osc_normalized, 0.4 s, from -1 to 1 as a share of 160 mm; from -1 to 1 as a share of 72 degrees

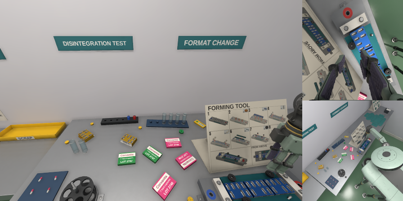R 590 -387 127, 0 0 -100, -97 25 0, 39. Base. Camera 246 15 539, 86 14 -49, 16 -99 0

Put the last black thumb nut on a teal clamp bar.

[0.031, 0.662, 0.080, 0.003, -0.003, 0.482, 0.35, 0.000, 0.000, 0.000]
